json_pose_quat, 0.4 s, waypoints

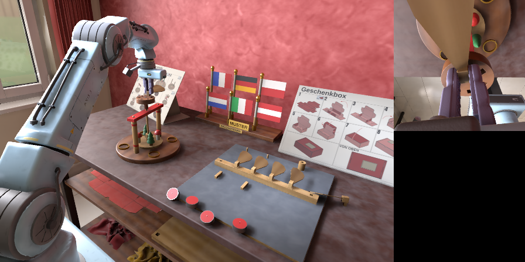R 629 289 248, 0 0 -100, 24 -97 0, 11. Base. Camera -17 -432 500, 74 54 -41, 60 -80 3
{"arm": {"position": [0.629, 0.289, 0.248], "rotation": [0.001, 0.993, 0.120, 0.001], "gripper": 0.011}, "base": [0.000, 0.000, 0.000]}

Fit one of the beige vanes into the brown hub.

{"arm": {"position": [0.629, 0.289, 0.245], "rotation": [0.000, 0.993, 0.122, 0.001], "gripper": 0.000}}
